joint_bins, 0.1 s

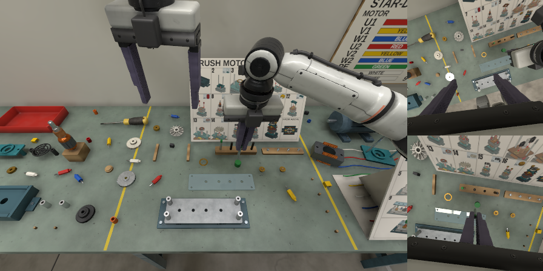R joints 76 28 -72 95 78 -102 64, 474 -112 124, 1 0 -100, 0 -100 0, 6. L joints 117 21 -94 87 114 -96 56, 456 71 306, 1 0 -100, -17 -99 0, 98. Torso joints 383. Base. Head 0 48. Camera 148 0 530, 67 0 -74, 0 -100 0

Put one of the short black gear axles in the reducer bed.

133 129 120 146 134 132 147 0 119 121 127 119 119 136 100 136 128 128 128 128 128 128
